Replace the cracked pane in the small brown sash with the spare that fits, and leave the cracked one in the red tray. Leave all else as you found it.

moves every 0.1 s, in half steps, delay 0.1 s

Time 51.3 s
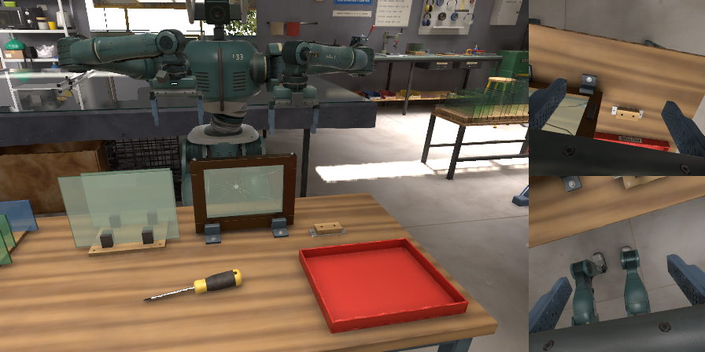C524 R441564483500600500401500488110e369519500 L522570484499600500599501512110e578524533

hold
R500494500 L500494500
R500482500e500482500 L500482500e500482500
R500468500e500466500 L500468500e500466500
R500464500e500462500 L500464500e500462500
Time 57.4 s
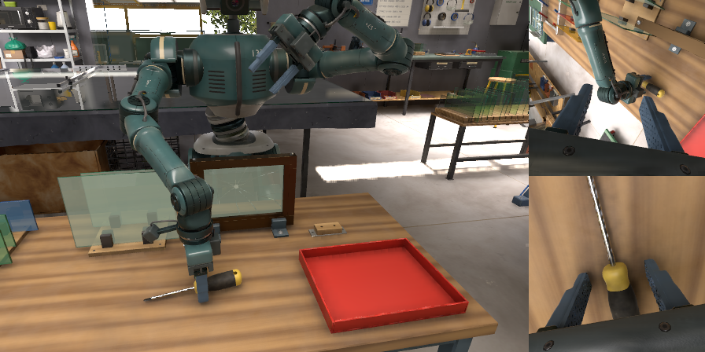C524 R467627387500600500470500595062e428549446 L500526432432570478567571522055e590517488

hold
R501500502500500500460
R500500500500502500460
R500500500500502500460
R500498500500500500460
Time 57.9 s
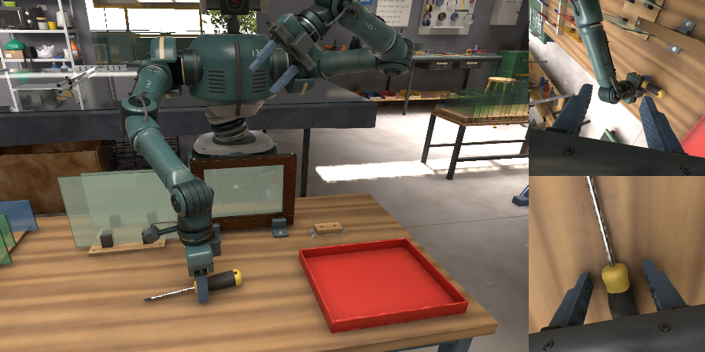C524 R467627387500600500471500596049e428549446 L500526432432570478567571522055e590517488

R500500500500498500460
R500500500500500500464
hold
hold
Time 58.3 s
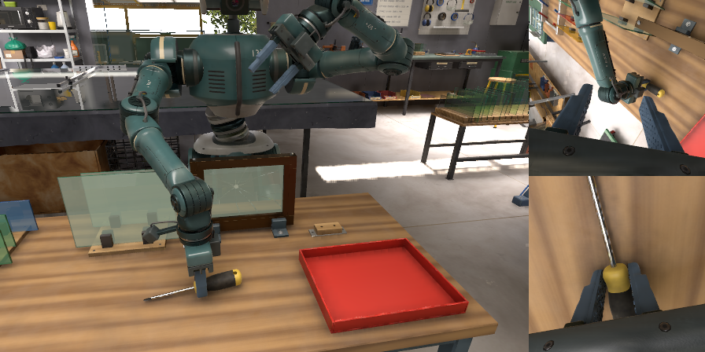C524 R467627387500600500471500596027e428549446 L500526432432570478567571522055e590517488

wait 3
R500488500
R500470500
R499438503501500497500
R502412511501500494500
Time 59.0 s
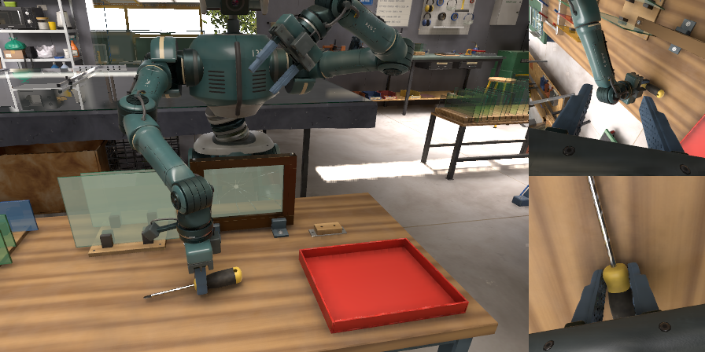C524 R467623387500600500471500596027e424545445 L500526432432570478567571522055e590517488

R505392526506500487500e439438490
R509386540507498478500
R511386555511498469500
R513388568512500464500 L497500499
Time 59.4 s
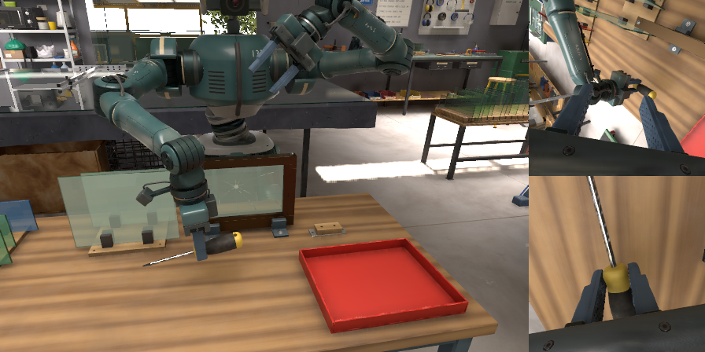C524 R469601394512599503470501595027e408534445 L500526432432570478567571522055e590517488

R515390574515500461500 L493506497e500496500
R516390573514498460500 L488514496
R518390572514498460500 L480522494
R515390571513498461500 L471530492
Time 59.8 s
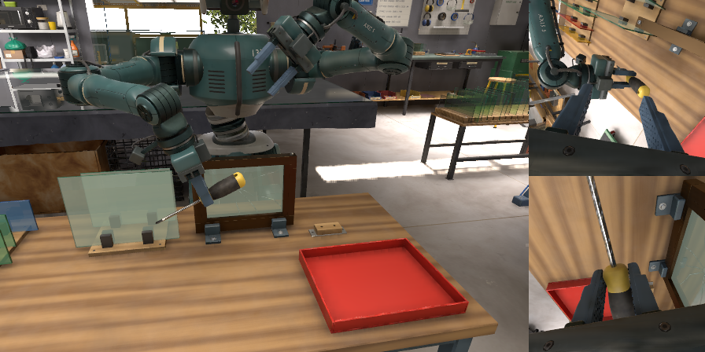C524 R472580407536593511470500595027e395530448 L499527431432570478567571522055e589516488

R512400563513498465500 L469532489
R510416553511498469500 L472532490
R511440538509500477500 L476526492
R506464524506500487500 L482518495
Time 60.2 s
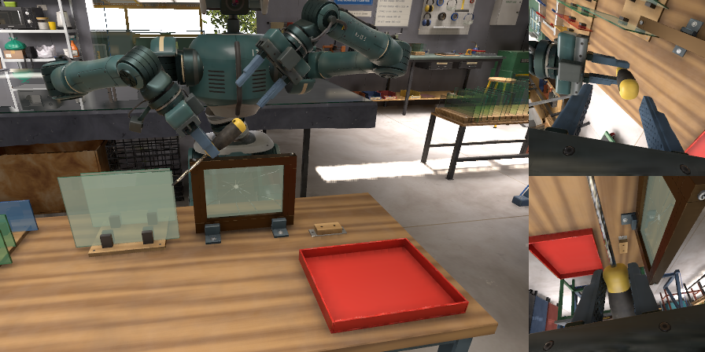C524 R475558421559578519469500595027e383529454 L492534429432570478567571522055e585519484

R502484511503500493500 L492510498
hold
hold
hold
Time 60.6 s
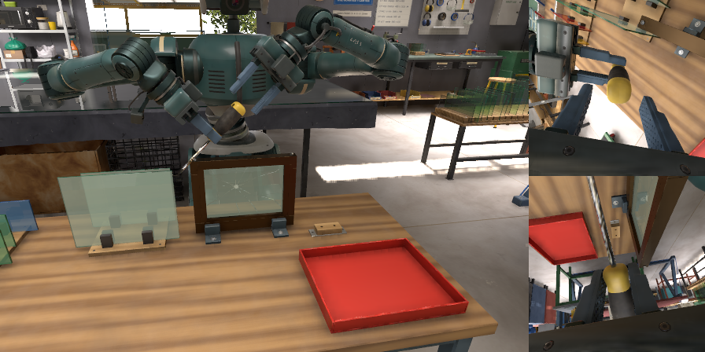C524 R475555424563575520469500595027e382529455 L490536429432570478567571522055e585520483

L493508497
R500498500 L483518496498500501500
L472532494
L463540491
R500500500 L458546487
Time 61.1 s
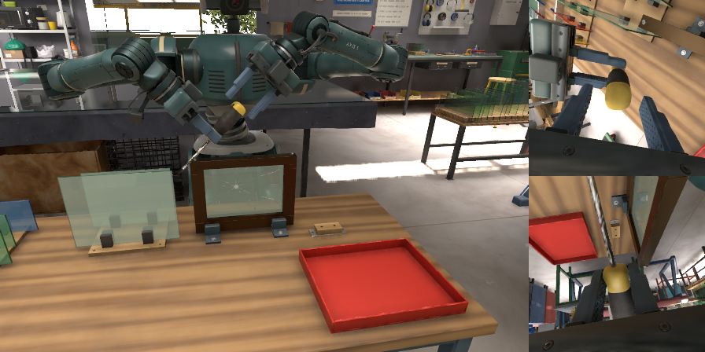C524 R475555424563575520469500595027e382529455 L486541428432570478566572522055e582522480

L458544487e471512478
L467534490e477506484
L477522494e487502492
L491510497
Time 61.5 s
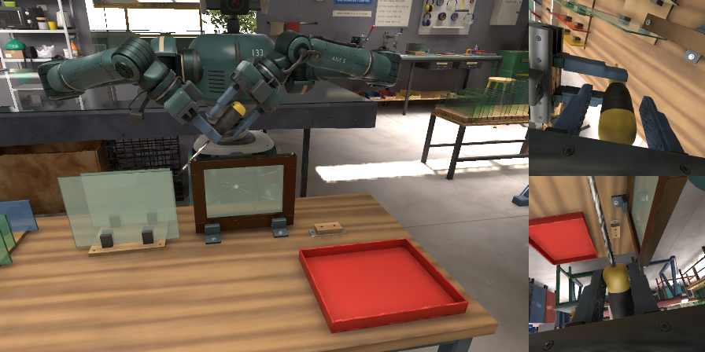C524 R475555424563575520469500595027e382529455 L479548426432570478566572522055e578524477

L496504498
hold
L500500500
L501500502500500500460
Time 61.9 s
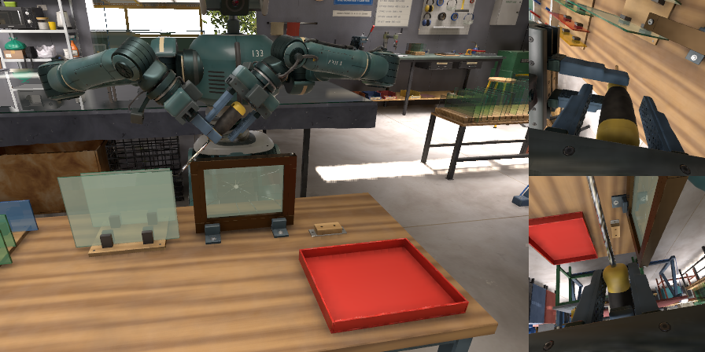C524 R475555424563575520469500595027e382529455 L477550425432570478566572522055e577524477

L501500502500500500460
L500500500500500500460
L500500500500500500460
hold
